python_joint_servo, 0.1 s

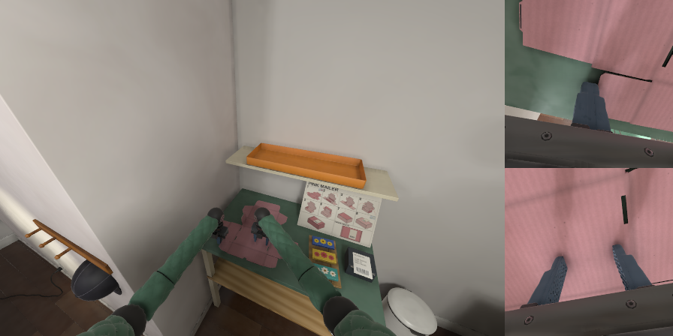R joints 33 4 -38 67 22 -92 49, 827 6 15, 0 0 -100, -28 -96 0, 60. L joints 26 20 -27 78 28 -94 4, 806 253 16, 0 1 -100, -28 -96 -1, 0. Torso joints 926. Base. Camera 152 10 910, 86 6 -50, 7 -100 0
right.servo_j([0.582, 0.065, -0.664, 1.174, 0.390, -1.612, 0.860])
right.gripper.move(0.060)
left.servo_j([0.453, 0.345, -0.474, 1.364, 0.482, -1.639, 0.076])
left.gripper.move(0.000)
torso.move(0.926)
base.move(0.000, 0.000, 0.000)

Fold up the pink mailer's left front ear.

right.servo_j([0.579, 0.063, -0.668, 1.156, 0.388, -1.594, 0.856])
left.servo_j([0.455, 0.345, -0.471, 1.395, 0.489, -1.670, 0.086])
torso.move(0.925)
base.move(0.000, 0.000, -0.001)
